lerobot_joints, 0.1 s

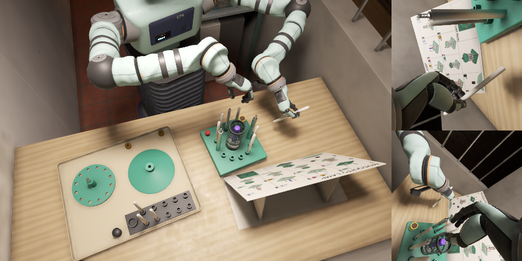R joints 116 46 -76 93 112 -73 53, 534 33 279, 0 0 -100, 71 71 0, 22, tips 13 22 104, 20 57 106, 6 57 105. L joints 85 62 -72 109 55 -92 53, 628 233 164, 42 65 -63, -84 54 -2, 5, tips 12 -28 105, 20 -45 106, 5 -47 105. Torso joints 190. Base. Camera 905 -325 1000, -41 22 -89, 49 87 -1
{"right_j1.pos": 115.6, "right_j2.pos": 45.9, "right_j3.pos": -76.0, "right_j4.pos": 93.4, "right_j5.pos": 111.5, "right_j6.pos": -72.6, "right_j7.pos": 52.8, "right_grip.pos": 28, "right_thumb_x.pos": 12.8, "right_thumb_y.pos": 22.0, "right_thumb_z.pos": 104.4, "right_index_x.pos": 20.0, "right_index_y.pos": 56.8, "right_index_z.pos": 105.6, "right_middle_x.pos": 5.7, "right_middle_y.pos": 57.0, "right_middle_z.pos": 105.5, "left_j1.pos": 84.9, "left_j2.pos": 62.3, "left_j3.pos": -71.8, "left_j4.pos": 109.2, "left_j5.pos": 55.5, "left_j6.pos": -92.1, "left_j7.pos": 53.2, "left_grip.pos": 6, "left_thumb_x.pos": 11.5, "left_thumb_y.pos": -28.4, "left_thumb_z.pos": 104.9, "left_index_x.pos": 20.3, "left_index_y.pos": -45.4, "left_index_z.pos": 105.8, "left_middle_x.pos": 5.0, "left_middle_y.pos": -46.8, "left_middle_z.pos": 104.6, "t1.pos": 190.1, "forward.pos": 0.0, "left.pos": 0.0, "turn_left.pos": 0.0}

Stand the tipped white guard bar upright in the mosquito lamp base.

{"right_j1.pos": 116.6, "right_j2.pos": 43.5, "right_j3.pos": -76.4, "right_j4.pos": 91.3, "right_j5.pos": 111.4, "right_j6.pos": -72.9, "right_j7.pos": 53.9, "right_grip.pos": 27, "right_thumb_x.pos": 12.8, "right_thumb_y.pos": 21.7, "right_thumb_z.pos": 104.4, "right_index_x.pos": 20.0, "right_index_y.pos": 56.8, "right_index_z.pos": 105.6, "right_middle_x.pos": 5.7, "right_middle_y.pos": 57.1, "right_middle_z.pos": 105.4, "left_j1.pos": 85.4, "left_j2.pos": 63.6, "left_j3.pos": -75.3, "left_j4.pos": 116.8, "left_j5.pos": 48.8, "left_j6.pos": -97.3, "left_j7.pos": 54.2, "left_grip.pos": 0, "left_thumb_x.pos": 12.1, "left_thumb_y.pos": -35.4, "left_thumb_z.pos": 103.2, "left_index_x.pos": 19.4, "left_index_y.pos": -42.4, "left_index_z.pos": 104.4, "left_middle_x.pos": 4.8, "left_middle_y.pos": -44.0, "left_middle_z.pos": 103.2, "t1.pos": 189.1, "forward.pos": -0.1, "left.pos": -0.1, "turn_left.pos": 0.0}
